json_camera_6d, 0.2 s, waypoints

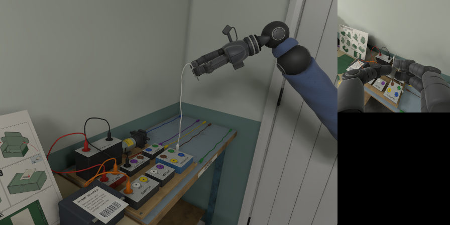R 79 -134 741, -90 37 24, 12 -32 94, 3, tips 0 -15 158, 15 9 161, -15 13 160. Base. Camera 1304, 8 -94 -33
{"arm": {"position": [0.079, -0.134, 0.741], "rotation": [-0.421, -0.873, -0.247, 0.118, -0.323, 0.939], "gripper": 0.003, "thumb": [0.000, -0.015, 0.158], "index": [0.015, 0.009, 0.161], "middle": [-0.015, 0.013, 0.160]}, "base": [0.000, 0.000, 0.000]}

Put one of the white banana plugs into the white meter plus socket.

{"arm": {"position": [0.021, -0.070, 0.722], "rotation": [-0.418, -0.870, -0.262, 0.086, -0.325, 0.942], "gripper": 0.000, "thumb": [0.000, -0.009, 0.155], "index": [0.015, 0.003, 0.157], "middle": [-0.015, 0.008, 0.157]}, "base": [0.000, 0.000, 0.000]}
